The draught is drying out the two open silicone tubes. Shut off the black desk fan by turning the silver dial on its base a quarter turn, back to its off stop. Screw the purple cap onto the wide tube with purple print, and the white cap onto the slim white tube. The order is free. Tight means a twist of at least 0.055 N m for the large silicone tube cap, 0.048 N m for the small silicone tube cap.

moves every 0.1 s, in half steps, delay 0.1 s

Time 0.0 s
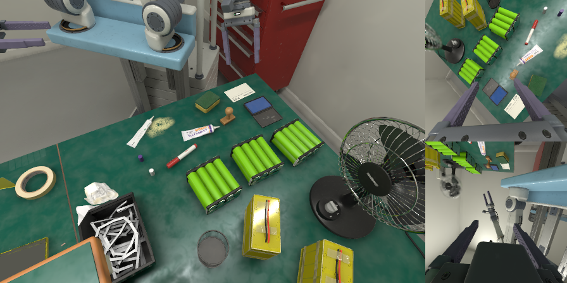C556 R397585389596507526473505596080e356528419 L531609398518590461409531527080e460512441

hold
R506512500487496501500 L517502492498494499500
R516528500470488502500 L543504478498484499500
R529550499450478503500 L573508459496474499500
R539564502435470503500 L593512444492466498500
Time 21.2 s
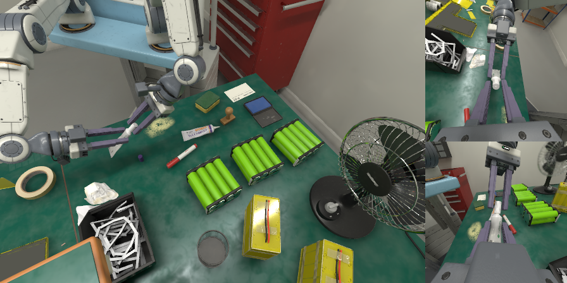C556 R443638346581536545542518411025e384583383 L450631347432572484446466577023e479525398

hold
hold
L500498500500500500496
hold
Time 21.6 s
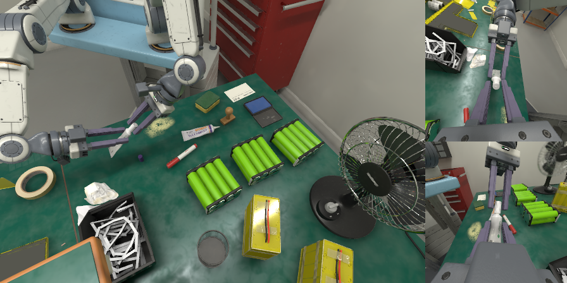C556 R443638346581536545542518411025e384583383 L450631347432572483445466576023e479525398

L500500500500500500496
L500500500
L500500500500500500496
hold
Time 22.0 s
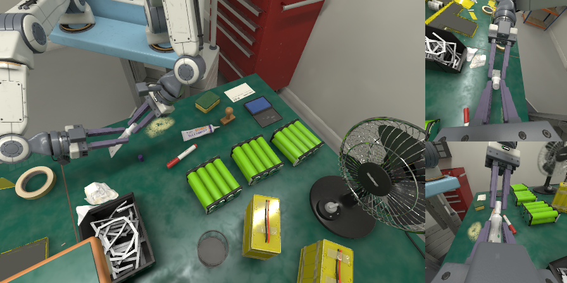C556 R443638346581537545542518411025e384583383 L450631347432572483445466576015e479525398

L500500500496506499496
L500500500469534492500
L500500500440564484500
L500500500418586480500
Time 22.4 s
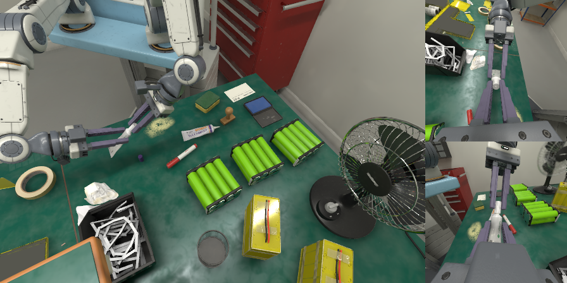C556 R444638346581537545541518411025e384583383 L450631347432572483453475585014e479525398

L500500500411596478500
L500500500409598478500
L500500500409598476500
L499500502409598476500
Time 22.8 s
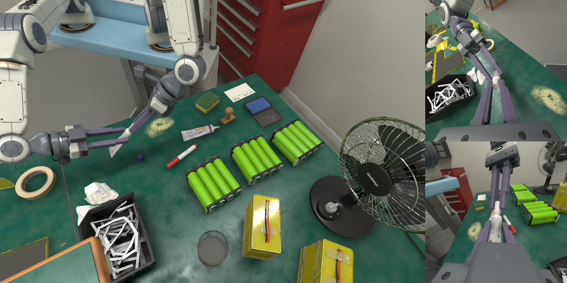C556 R444638346581536545542518411025e384583383 L450631347432571483506529596014e479525398

L499500502407598475500
L499500502407598477500
L499500502409598478500
L500500500409598476500
